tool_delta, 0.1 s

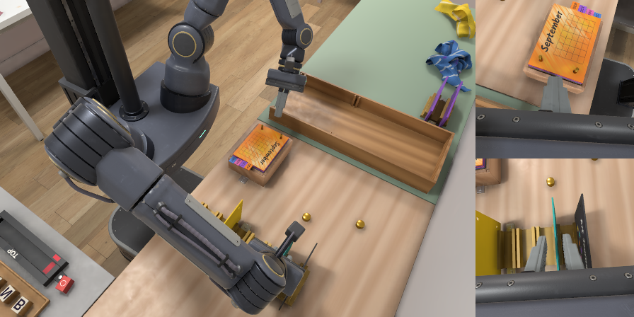R 93 707 272, 29 82 50, 83 5 -56, 22. L 124 739 728, -21 77 -61, -95 0 32, 0. Base. Camera 849, 0 80 60, 100 0 0

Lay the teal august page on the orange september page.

R494500509 L500500500500500500501 B500500500
